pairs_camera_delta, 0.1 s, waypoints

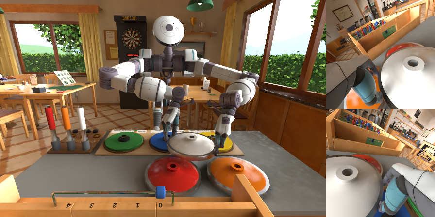R 48 160 878, 9 97 21, -66 21 -72, 31, tips 9 27 151, 20 102 155, 9 55 79. L 261 193 770, -13 93 34, 28 -29 91, 30, tips 10 -29 151, 20 -103 155, 8 -56 78. Base. Camera 505, 1 -96 -29

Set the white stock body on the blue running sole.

R: position x=-9 y=-18 z=+22 rotation rx=-1.0 ry=-1.5 rz=-1.3 grip=-15 thumb thumb_x=+13 thumb_y=+7 thumb_z=+0 index index_x=+3 index_y=-22 index_z=-2 middle middle_x=+0 middle_y=-1 middle_z=+0 | L: position x=-44 y=-20 z=+36 rotation rx=-0.6 ry=+1.9 rz=+2.0 grip=-15 thumb thumb_x=+12 thumb_y=-10 thumb_z=-1 index index_x=+4 index_y=+27 index_z=-3 middle middle_x=+0 middle_y=+1 middle_z=+1 | base forward=+0 left=+1 turn_left=+0.0
